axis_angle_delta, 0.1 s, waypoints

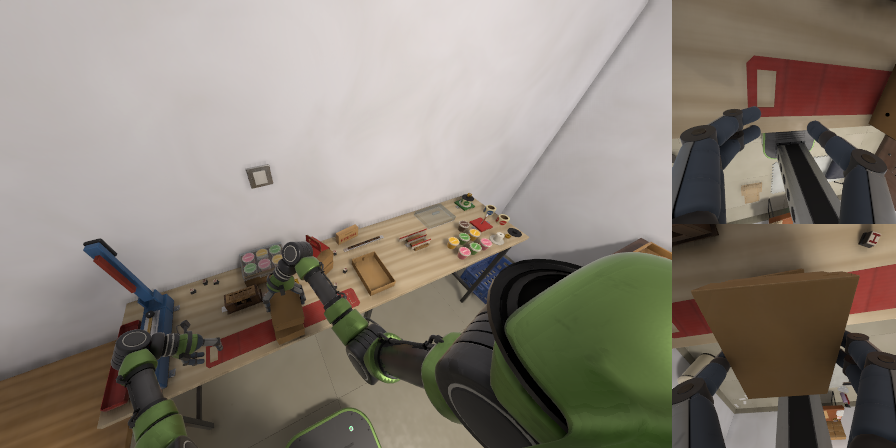R 528 -14 984, -17 4 -99, -7 -100 -3, 103, tips 0 -61 146, 12 60 147, -12 59 146. L 504 277 894, -1 -24 -97, 0 -97 24, 51, tips 0 35 146, 12 -33 147, -12 -33 147. Base. Camera 110 -31 1762, 65 -28 -70, -39 -92 0

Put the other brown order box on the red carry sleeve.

right position: -0.2 1.6 -0.1; rotation: -0.35 0.47 0.81 4.9; gripper: 8.8; thumb: 0.0 0.8 0.1; index: 0.0 -0.6 0.1; middle: 0.0 -0.9 0.1
left position: 0.0 0.0 0.0; gripper: 5.0; thumb: 0.0 -0.1 0.0; index: 0.0 0.0 0.0; middle: 0.0 0.0 0.0
base: 0.0 -0.1 0.0
